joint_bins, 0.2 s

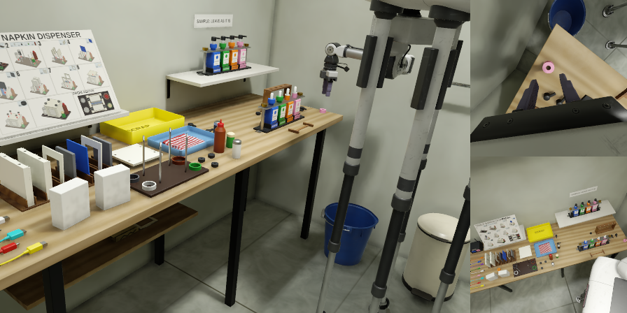R joints 57 84 -88 89 84 -92 -48, 790 -119 106, 0 1 -100, -98 17 0, 43. Torso joints 659. Base. Camera -1061 1085 581, 86 -34 -38, -33 -94 8

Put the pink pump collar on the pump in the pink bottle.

127 118 122 124 119 135 125 99 127 128 128 128
